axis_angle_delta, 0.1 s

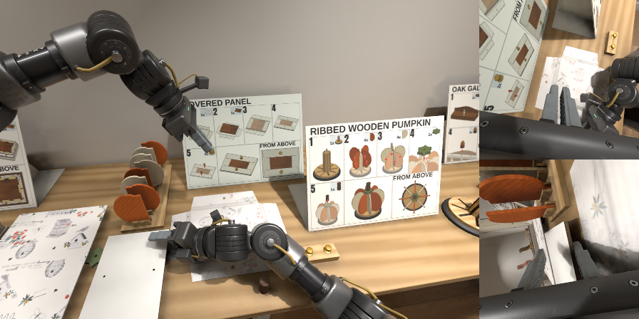R 422 262 40, 9 93 -36, 10 -37 -92, 44. L 586 165 240, 15 -48 -87, -96 -30 0, 6. Base. Camera 136 13 563, 78 12 -62, 15 -99 0

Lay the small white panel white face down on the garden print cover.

right position: 0.0 0.1 0.3; rotation: 0.00 0.03 -1.00 0.4; gripper: 0.4
left position: 0.0 0.0 0.0; gripper: 0.8
base: 0.0 0.0 0.0
